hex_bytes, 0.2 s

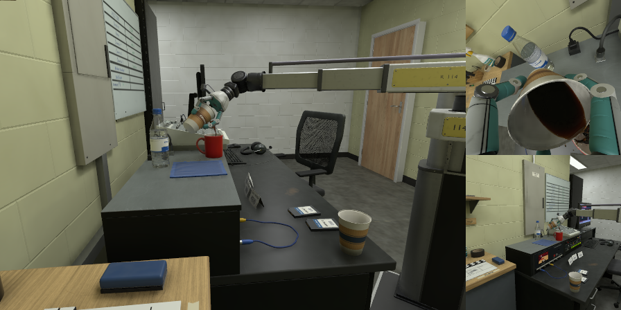R -137 99 1041, -69 58 -43, 28 76 58, 67, tips 0 -38 147, 39 23 146, -34 20 147. Camera 270, 0 23 97, 100 1 0

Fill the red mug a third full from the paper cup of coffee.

8087D57EE83980E80BA30800800800800800800800800800
